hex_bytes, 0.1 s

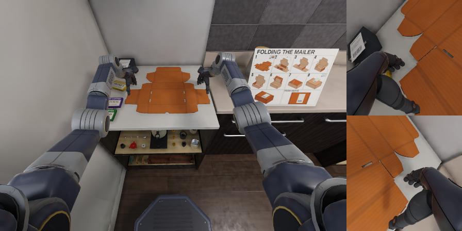R 187 510 640, 4 100 -8, -34 9 93, 92, tips 15 -7 124, 21 100 125, 4 101 125, -12 101 122, -28 101 104. L -257 512 634, -2 100 -8, -13 -9 -99, 92, tips 15 7 124, 21 -100 125, 4 -100 125, -12 -101 122, -28 -101 104. Base. Camera 554, 0 78 63, 100 0 0

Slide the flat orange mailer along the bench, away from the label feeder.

7FA80283680080080009F8008008008008008008008008008008008008008008008057FA83A8008008000A0800800800800800800800800800800800800800800800800800800
